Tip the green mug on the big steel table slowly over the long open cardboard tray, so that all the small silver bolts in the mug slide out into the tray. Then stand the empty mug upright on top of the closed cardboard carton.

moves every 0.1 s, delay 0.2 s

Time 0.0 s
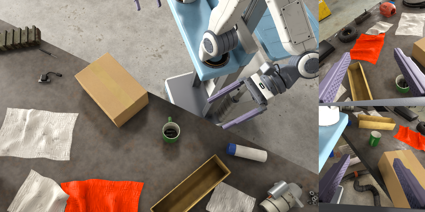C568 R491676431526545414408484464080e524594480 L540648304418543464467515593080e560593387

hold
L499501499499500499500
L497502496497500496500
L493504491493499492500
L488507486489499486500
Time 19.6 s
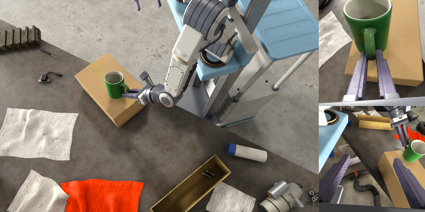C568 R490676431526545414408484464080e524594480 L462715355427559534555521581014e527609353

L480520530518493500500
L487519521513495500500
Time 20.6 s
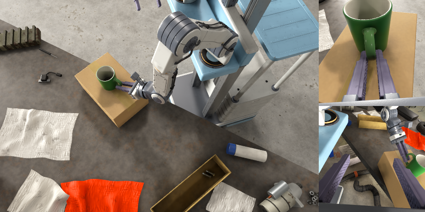C568 R490676431526545414408484464080e524594480 L454724366424551540547500588014e513619350

L500500500
L500501500500500500534
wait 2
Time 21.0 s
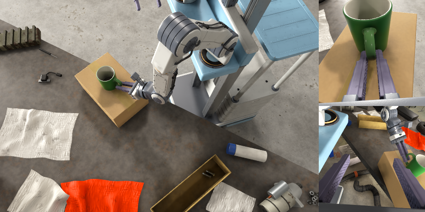C568 R490676431526545414408484464080e524594480 L454724366424551540547500588014e513619350

hold
L501500500
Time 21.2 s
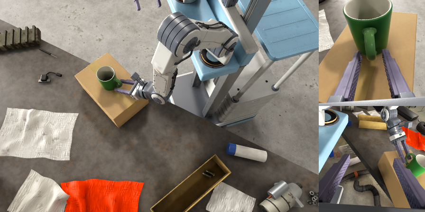C568 R491676431526545414408484464080e524594480 L454724366424551540547500588048e513619350

L504497498
L510493495
L519485490
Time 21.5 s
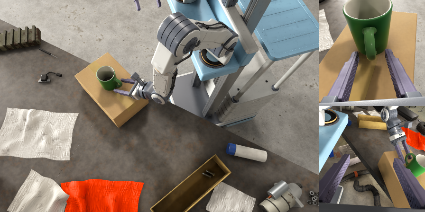C568 R490676431526545414408484464080e524594480 L454724366424551540547500588048e513619350

L527476486
L534466483
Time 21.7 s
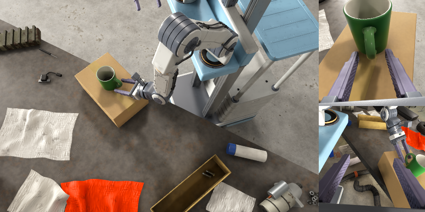C568 R490676431526545414408484464080e524594480 L455723366424551540547500588048e514619350

L537459481
L537456482
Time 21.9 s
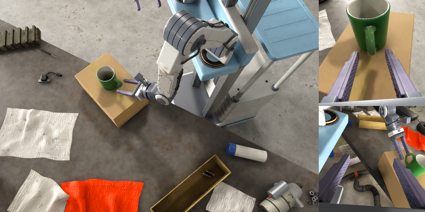C568 R490676431526545414408484464080e524594480 L460719363424551540546500589048e522614350

L533457484
L525465488
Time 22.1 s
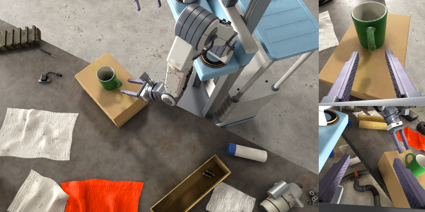C568 R491676431526545414408484464080e524594480 L466712360424551540546500589048e530608352

L517475492
L510486495
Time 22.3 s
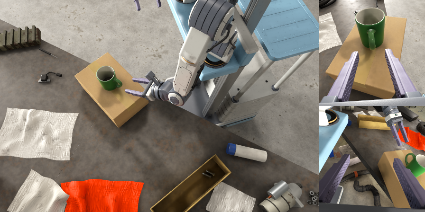C568 R491676431526545414408484464080e524594480 L472705357424551540546500589048e537604356

hold
hold
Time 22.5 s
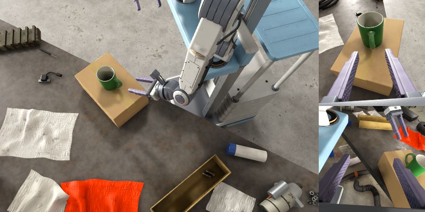C568 R491676431526545414408484464080e524594480 L474701356424551540546500589048e540602358

hold
hold
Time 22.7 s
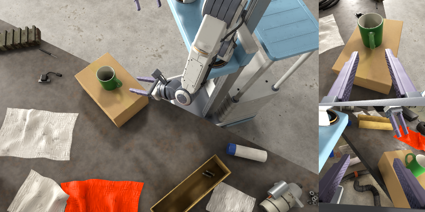C568 R491676431526545414408484464080e524594480 L475700355424551540547500589048e540602358

hold
hold
